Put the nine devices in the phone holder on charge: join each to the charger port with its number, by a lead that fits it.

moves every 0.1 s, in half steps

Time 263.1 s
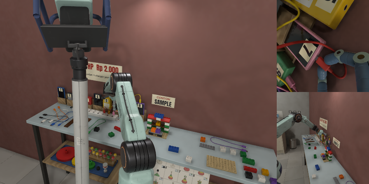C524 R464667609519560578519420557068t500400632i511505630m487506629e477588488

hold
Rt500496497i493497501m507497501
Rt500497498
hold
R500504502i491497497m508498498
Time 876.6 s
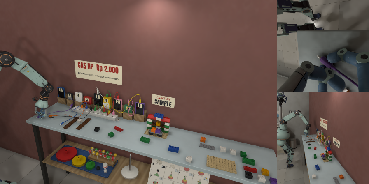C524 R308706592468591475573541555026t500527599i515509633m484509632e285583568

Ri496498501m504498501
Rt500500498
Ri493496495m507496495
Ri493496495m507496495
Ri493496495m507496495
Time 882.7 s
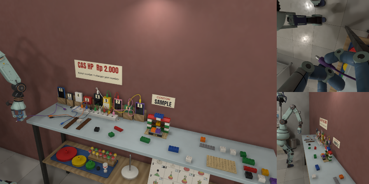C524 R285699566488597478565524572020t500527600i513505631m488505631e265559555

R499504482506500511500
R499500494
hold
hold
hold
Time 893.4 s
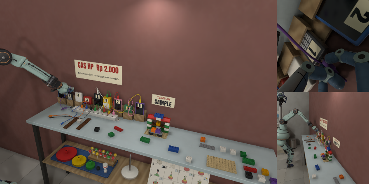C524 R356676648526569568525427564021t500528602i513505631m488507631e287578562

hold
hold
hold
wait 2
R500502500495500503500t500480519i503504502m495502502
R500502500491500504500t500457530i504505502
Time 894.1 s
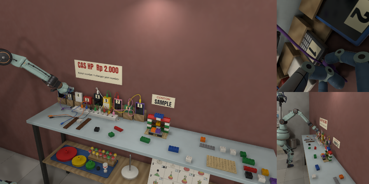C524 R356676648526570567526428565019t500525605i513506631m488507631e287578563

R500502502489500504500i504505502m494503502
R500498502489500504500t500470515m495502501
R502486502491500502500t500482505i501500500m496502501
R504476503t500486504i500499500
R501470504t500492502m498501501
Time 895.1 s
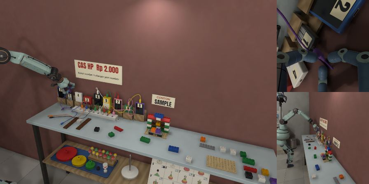C524 R356668649524576561528435571022t500481633i516509633m483509633e285576562

Rt500501500
hold
R500500502t500504500i496497500m505497500
R495498505t500505500
R493498507t500505500i495498500
R495498505t500504500i496498500m504498500
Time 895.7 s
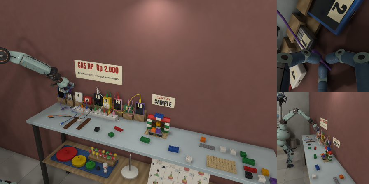C524 R355668650524576561528435571011t500486633i512507633m488507633e284576562

Rt500502498i495498497m505498497
R502502498t500503498i495497497m506497497
R503506494t500503498i496497497m505497496
R504508491t500503499i496498498m504498497
R502510490i496498498m504497497
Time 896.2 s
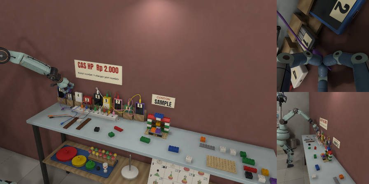C524 R356668649524576561528435570003t500490631i508505630m492505631e284576562

R501512494t500499502i502501502m498501502
R502516500t500498503i503501503m497501503
R502520502500500500500t500497503i503501504m497502503
R502518502m498501502
R500516500t500499500
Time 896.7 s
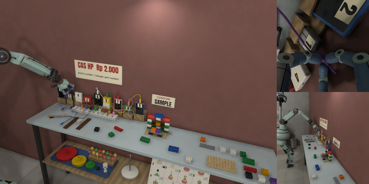C524 R356671648524575561527434570011t500488633i512507635m488507634e285577562

R500518500t500500499
R500510500t500501499i498499499m502499499
Rm502498499
Ri497499498m503498498
hold
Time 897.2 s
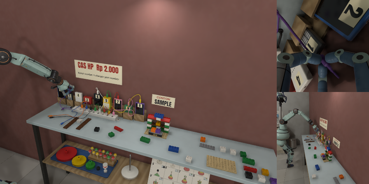C524 R356673648524576561527435570010t500488633i512506634m488506634e286578563

Rt500494500i502502498m498502498
R500490500t500492500i504503497m496503498
R500480500m496503498
R497474495t500497500i503502499
R496476489i501501501m499501500
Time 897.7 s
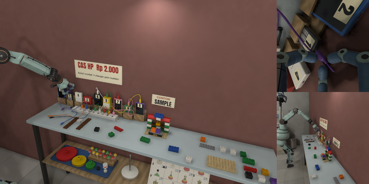C524 R356669647524576561527434570021t500481633i516509632m484509632e284576562

R492476476t500501500m500500501
R488482465i500500501
R490488476
hold
hold
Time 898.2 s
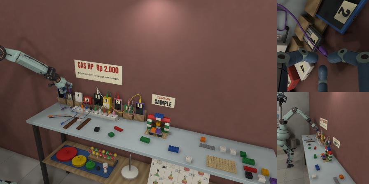C524 R354666642524575561527434570021t500482633i516509633m484509633e282571558

R500502500
hold
hold
Rt500508503
Rt500507505
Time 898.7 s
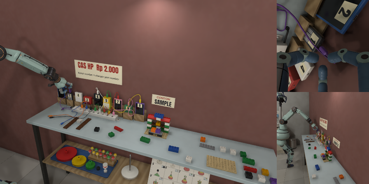C524 R354666642524576561527435570018t500485634i516509633m484509633e282571558

Rt500513497
Rt500516491
Rt500516491
Rt500515490
Rt500514489
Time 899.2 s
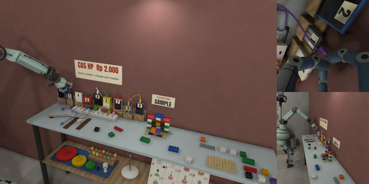C524 R354666642524576561527435570013t500507625i516509633m484509633e282571558

Rt500513488
Rt500512487
Rt500511486
Rt500510486
Rt500507490
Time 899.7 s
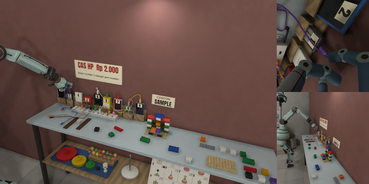C524 R354666642524576561527435570025t500525604i516509633m484509633e282571558

Rt500503497
Rt500502497
hold
Rt500501499
hold
Rt500500502
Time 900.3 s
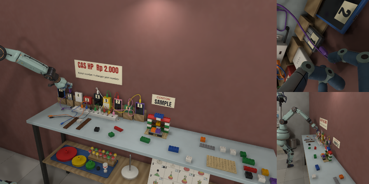C524 R354666642524576561527435570027t500528601i516509633m484509633e282571558

Rt500500501
Rt500499498
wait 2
R504510511507500497500t500500499
R506518521511500496500
R509520526513500496500
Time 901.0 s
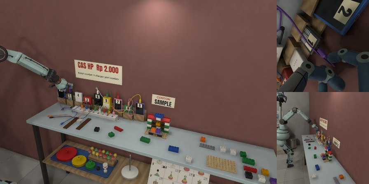C524 R355668645525572565526431567027t500527599i516509633m484509633e283573559

R510516524513500494500t500500501
R507512518509500496500t500500502
R504508511507500497500t500501502
R503502507
Rt500500498
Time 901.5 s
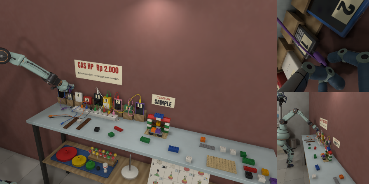C524 R356670649527567569524426562027t500528601i516509633m484509633e285576561

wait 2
R502502500
R504504503t500500501
hold
Rt500500502
hold
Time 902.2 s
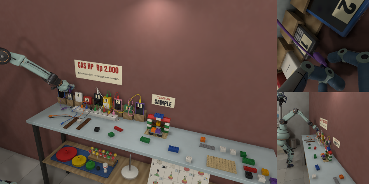C524 R357671650527567569524426562027t500528600i516509633m484509633e285577562

Rt500500502
Ri494496501m506497501
Rt500500498m507496500
Ri490494492m510494492
Ri489494492m510494492
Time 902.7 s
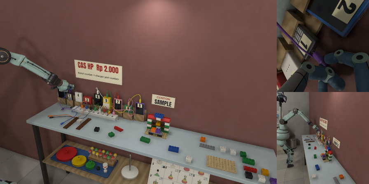C524 R357671649527567569524426562017t500528599i510505631m491505631e285577562

Ri489495491m510494491
Ri490496491m510495491
R500504500t500500501i489496491m511496491
hold
Rt500501501
Rt500501502
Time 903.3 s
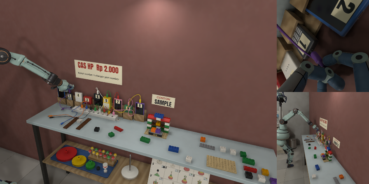C524 R357670650527567569524426562015t500528600i509504629m491503629e285577562

hold
hold
hold
R500508500
R500510500
R500514498
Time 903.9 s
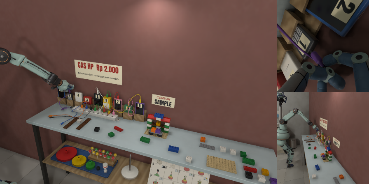C524 R357670650527567569524425562016t500529602i509504629m491503629e285577562

R500516498
R500518498
R500518500
hold
hold
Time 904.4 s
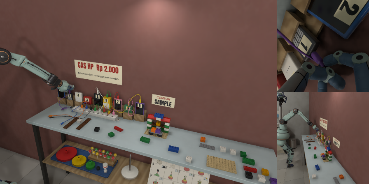C524 R357672650527567569524425562016t500529601i509505629m491504629e286577562

hold
R500514500
hold
R500514500
hold
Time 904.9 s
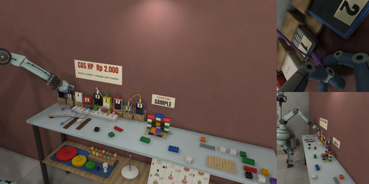C524 R357672650527567569524425562017t500529601i509505629m491505629e286578562

R500508500
R500502498
hold
hold
hold
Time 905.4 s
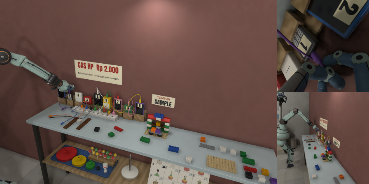C524 R357672650527567569524426562016t500529602i508505629m491504629e286577562

R498502498t500467527i508505505m492506505
R499500496t500435533i510506505m491507505
R497494493496500501500i511507505m489507506
R496490489491500504500i505503502m495503502
R491482482489500504500t500494502i501500500m499500500
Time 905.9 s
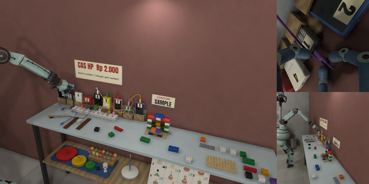C524 R356670648526570566525429565034t500466635i518511634m482511634e285576561

R487476473489500504500t500512499i498499499m502499499
R485480471489500504500t500515498
R489486473489500504500t500511498
R493492484
hold
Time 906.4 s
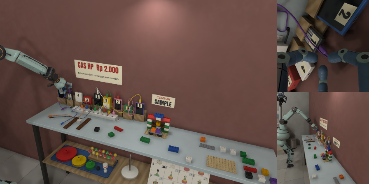C524 R353666642524575561527434570021t500482633i516510633m484510633e281570558

R500502500
hold
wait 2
R493502482t500497500i502501500m498501500
R484504465
R478510445
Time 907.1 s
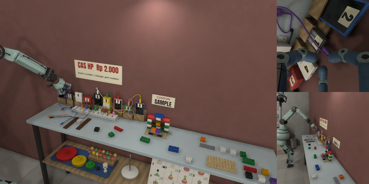C524 R351666638524575561527434570024t500480633i517510633m483510633e280568556

R474522434
R473536428498500502500i501500500
R470550429
R474562440
R478572451
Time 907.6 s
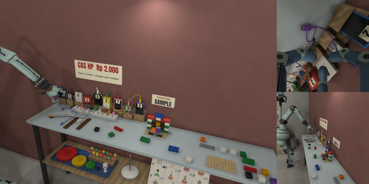C524 R344677620524576560528435571026t500479633i518511633m482511633e280564551

R485568469
R491560482498500500500
R497548493
R500536500
R500520502
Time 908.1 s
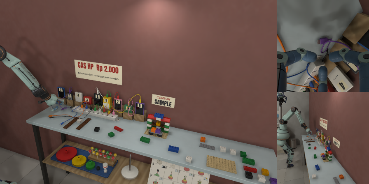C524 R342692615524577560528436571026t500479633i518511633m482511633e285571554

hold
R500500500
hold
R502502500500498502500t500498500i502501500m498501500
R502506500502488513500
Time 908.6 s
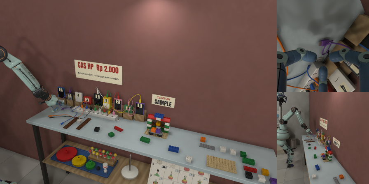C524 R342693616521577560528436572028t500478633i519511633m481511633e286571555

R502512500502480525500
R502514500496474532500
R502512500486470530500
R500510498475468524500
R500508498468470519500
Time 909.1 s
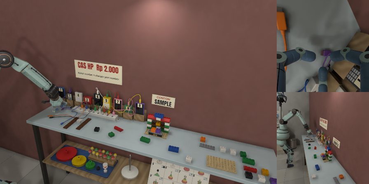C524 R341696616487585551522452585030t500477633i520511633m480512633e295580554

R502506500459474511500
R502506500455478502500
R502506502454482496500
R501504504455486490500
R501504504454490485500
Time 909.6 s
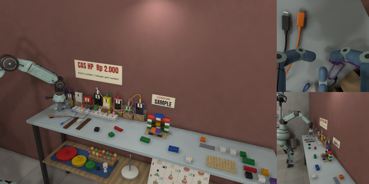C524 R342697615482598511506490599030t500477633i520512633m480512633e295588563

R499504506455492481500
R499506506456494476500
R499506506460494474500
R499506506475496483500
hold
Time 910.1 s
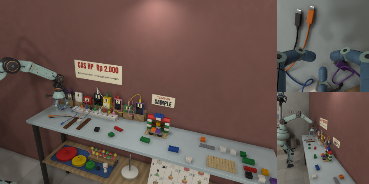C524 R343699615500598479502521598030t500477633i520512633m480512633e290595573

hold
hold
R502516513502498500500t500501500i499500499m501499499
R505530525504496501500t500504499i496498498m504497498
R507532528504494501500t500501500i499500500m501499500
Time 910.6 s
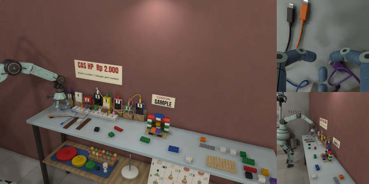C524 R343703618500598480500520598026t500479632i519511632m482510632e290599575

R504526521t500502499i497498499m503498499
R500516510t500499501i500500501m499501501
R499504504
hold
hold
R501504508
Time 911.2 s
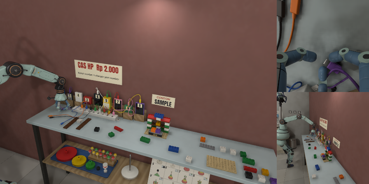C524 R344705621500598481499519598026t500478633i518511633m482511633e291603576

R501506516500502498500
R500506520
R500500522
R498500520
R499500516
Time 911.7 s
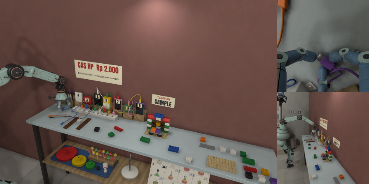C524 R344706626501598481500519598026t500478633i518511633m482511633e291608578

R500498510
hold
R500500500
hold
R502500500500502500500
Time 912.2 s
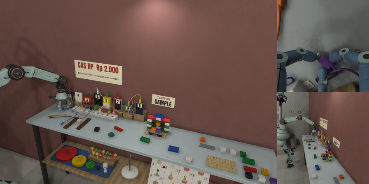C524 R344706627501598481500519598026t500478633i518511633m482511633e291609579

R503498505500508500500
R503496507500514500500
R502496509502512500500
R502500509504506501500
R501504504508500499500
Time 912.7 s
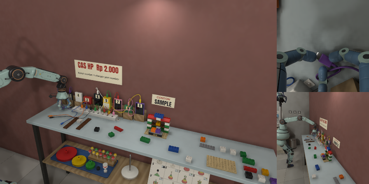C524 R344705629499598482508518598026t500478633i518511633m482511633e292611579

R500508500510500500500
R500508500511500498500
R500508500511500498500
R500504500
hold
